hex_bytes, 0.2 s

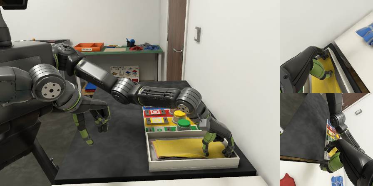R -132 329 484, 25 96 -8, 33 0 95, 50, tips 15 15 124, 24 79 126, 6 79 125, -10 40 66, -22 39 59. L 253 454 547, 1 100 0, -100 1 -4, 50, tips 14 -15 125, 24 -80 126, 7 -80 125, -10 -40 66, -21 -39 59. Base. Camera 494, -1 38 92, 100 2 0

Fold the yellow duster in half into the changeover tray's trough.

8008008008008008007BE8008008008008008008008008008008008008008008008007F98238008008007B4800800800800800800800800800800800800800800800800800800
